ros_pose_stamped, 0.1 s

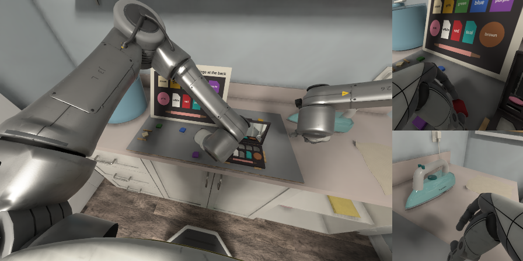R 577 -346 100, 44 7 -89, 17 -99 0, 10, tips 17 32 123, 19 70 124, 7 47 80, -11 43 71. L 510 21 47, 37 -25 -90, -56 -83 0, 17, tips 16 -27 122, 18 -72 124, 7 -48 71, -11 -45 63. Base. Head 11 47. Camera 134 14 525, 67 13 -73, 19 -98 0
right_pose: {position: {x: 0.5772, y: -0.3461, z: 0.0997}, orientation: {x: -0.969, y: -0.082, z: -0.231, w: 0.019}}
right_gripper: {position: 0.0101}
right_thumb: {thumb_x: 0.0166, thumb_y: 0.0322, thumb_z: 0.1226}
right_index: {index_x: 0.0185, index_y: 0.0698, index_z: 0.1239}
right_middle: {middle_x: 0.0070, middle_y: 0.0473, middle_z: 0.0796}
right_ring: {ring_x: -0.0108, ring_y: 0.0432, ring_z: 0.0710}
left_pose: {position: {x: 0.5102, y: 0.0211, z: 0.0469}, orientation: {x: 0.930, y: -0.287, z: 0.218, w: 0.069}}
left_gripper: {position: 0.0167}
left_thumb: {thumb_x: 0.0158, thumb_y: -0.0271, thumb_z: 0.1220}
left_index: {index_x: 0.0179, index_y: -0.0721, index_z: 0.1236}
left_middle: {middle_x: 0.0067, middle_y: -0.0479, middle_z: 0.0710}
left_ring: {ring_x: -0.0110, ring_y: -0.0453, ring_z: 0.0634}
base: {forward: 0.0000, left: 0.0000, turn_left: 0.000}
head: {pan: 0.195, tilt: 0.817}

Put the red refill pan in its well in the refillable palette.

right_pose: {position: {x: 0.5772, y: -0.3462, z: 0.0997}, orientation: {x: -0.969, y: -0.082, z: -0.231, w: 0.019}}
right_thumb: {thumb_x: 0.0163, thumb_y: 0.0324, thumb_z: 0.1225}
right_index: {index_x: 0.0185, index_y: 0.0692, index_z: 0.1240}
right_middle: {middle_x: 0.0071, middle_y: 0.0474, middle_z: 0.0798}
right_ring: {ring_x: -0.0107, ring_y: 0.0433, ring_z: 0.0706}
left_pose: {position: {x: 0.5062, y: -0.0307, z: 0.0483}, orientation: {x: 0.868, y: -0.439, z: 0.205, w: 0.108}}
left_gripper: {position: 0.0016}
left_thumb: {thumb_x: 0.0158, thumb_y: -0.0314, thumb_z: 0.1210}
left_index: {index_x: 0.0185, index_y: -0.0677, index_z: 0.1222}
left_middle: {middle_x: 0.0066, middle_y: -0.0478, middle_z: 0.0709}
left_ring: {ring_x: -0.0110, ring_y: -0.0457, ring_z: 0.0628}
base: {forward: 0.0001, left: -0.0001, turn_left: 0.000}
